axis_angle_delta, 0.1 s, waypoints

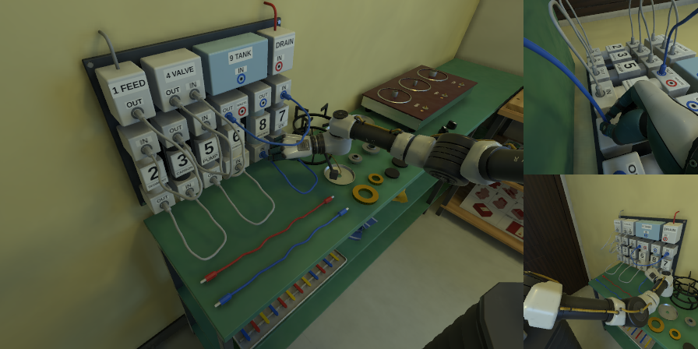R 578 -543 898, 81 -15 -57, 49 70 51, 0, tips 18 36 124, 17 53 126, 7 44 70, -9 41 62, -21 40 56. Base. Camera 436 169 1481, 17 -72 -67, -97 -24 1

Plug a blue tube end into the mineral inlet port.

position: 0.5 -0.8 0.2; rotation: -0.63 0.10 -0.77 1.6; gripper: 0.0; thumb: -0.2 0.5 -0.2; index: 0.0 -0.5 -0.2; middle: 0.0 0.0 0.2; ring: -0.1 0.0 0.2; little: 0.0 0.0 0.1
base: 0.0 0.0 0.0
